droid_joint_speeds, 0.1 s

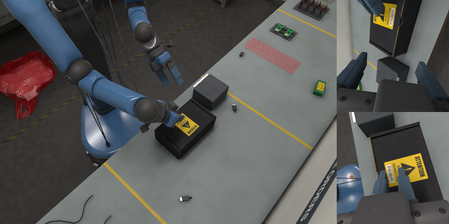R joints -14 25 78 37 -93 -72, 567 43 932, -2 61 -79, 100 3 0, 21. L joints -28 -16 131 -23 -77 -59, 446 118 962, 69 7 -72, -71 -6 -70, 94. Torso joints 719. Base. Camera 949 -319 1774, -42 34 -84, 64 77 0

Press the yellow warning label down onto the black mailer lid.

[0.27, -0.33, 0.87, -0.07, -0.23, 0.61, 0.35, 0.02, 0.00, -0.01, 0.01, 0.01, -0.01, 0.00, 0.000, 0.000, 0.000, 0.00]
